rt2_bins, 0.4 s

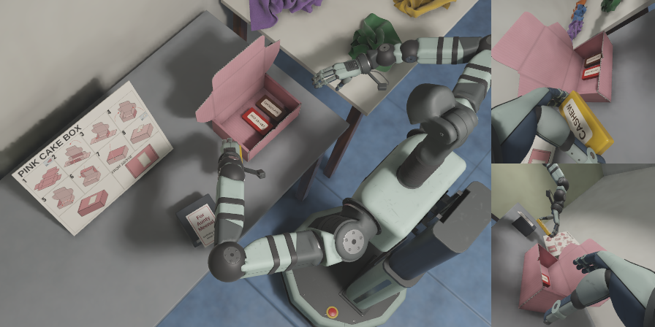R 430 -187 168, 28 50 -82, 40 72 57, 81, tips 13 -11 103, 17 89 104, 3 89 106, -11 90 102. L 463 200 148, -1 0 -100, -75 66 1, 81, tips 13 20 98, 18 -96 101, 4 -95 103, -10 -97 98. Base. Camera 42 614 1585, 25 -28 -93, -71 -70 2

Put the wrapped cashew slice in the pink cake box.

0 128 127 128 128 128 128 0 128 128 128 128 128 128 128 128 128 128 128 128 165 71 118 130 127 208 0 128 128 128 129 128 128 127 128 128 128 128 128 128 128 128
